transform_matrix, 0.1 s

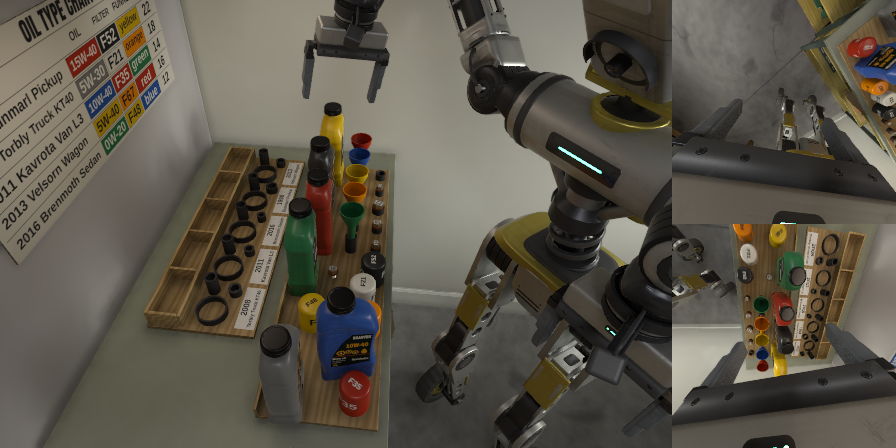R 318 -348 439, 14 -10 -98, 93 -33 17, 110. L 333 216 354, 0 0 -100, 0 -100 0, 110. Base. Camera 690 278 812, -36 -62 -69, -86 50 0
right matrix: 0.338 0.930 0.141 0.318 0.940 -0.327 -0.100 -0.348 -0.047 0.167 -0.985 0.439; gripper: 0.110
left matrix: 1.000 0.000 0.000 0.333 0.000 -1.000 -0.001 0.216 0.000 0.001 -1.000 0.354; gripper: 0.110
base: 0.000 0.000 0.000

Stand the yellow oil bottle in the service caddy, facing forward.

right matrix: 0.593 0.790 0.160 0.313 0.805 -0.580 -0.119 -0.370 -0.002 0.199 -0.980 0.432
left matrix: 1.000 0.000 0.000 0.333 0.000 -1.000 0.000 0.216 0.000 0.000 -1.000 0.354
